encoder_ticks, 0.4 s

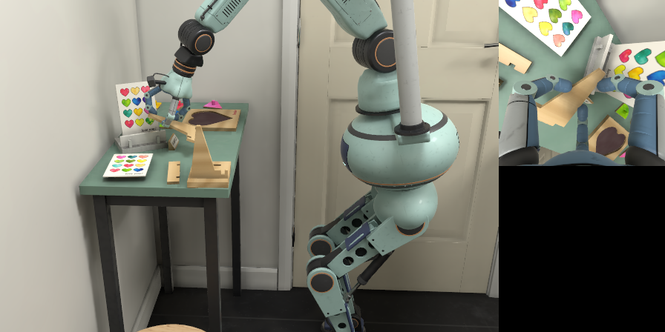R joints -21 26 101 -29 23 114, 547 183 92, 41 1 -91, 33 -93 13, 43, tips 0 -25 134, 27 17 133, -28 18 133. Torso joints 220. Camera 124 1626 586, 12 -91 -39, -99 -12 -1
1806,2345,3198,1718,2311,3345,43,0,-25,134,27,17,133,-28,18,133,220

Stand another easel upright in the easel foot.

1829,2329,3254,1628,2079,3354,28,0,-21,132,27,15,133,-27,16,133,220
